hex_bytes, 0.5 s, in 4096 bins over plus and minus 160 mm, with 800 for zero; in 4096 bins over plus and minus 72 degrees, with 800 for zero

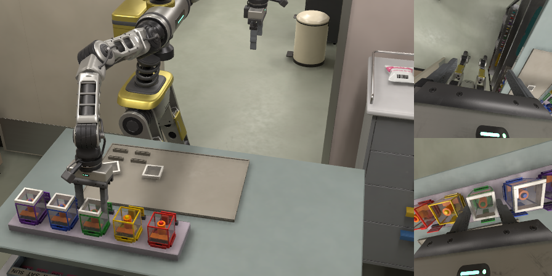R -313 1009 1180, -3 99 -11, -97 0 25, 57. L 168 817 1828, 0 100 0, -24 0 -97, 110. Base. Camera 1123, 0 56 83, 100 0 0

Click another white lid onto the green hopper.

7F37FB89D80080080090B800800800800800800000800800800
